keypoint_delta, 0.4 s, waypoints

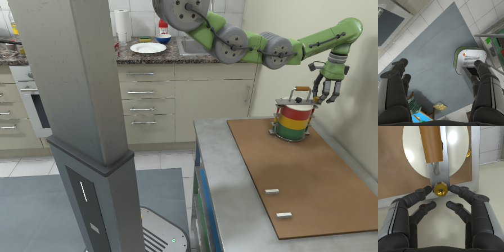R 543 440 881, -1 100 0, 7 0 100, 34, tips 18 -25 146, 18 25 147, -18 18 145, -18 -18 145. L -450 433 1237, 0 100 0, 83 0 -55, 126, tips 18 74 147, 18 -74 147, -18 -74 147, -18 74 147. Base. Camera 629, 2 56 83, 100 -3 0

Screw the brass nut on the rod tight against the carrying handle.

R494500515541501521459501478t501501500i500499500m500505502r500495502 L500500500500500500500500500 B500500500
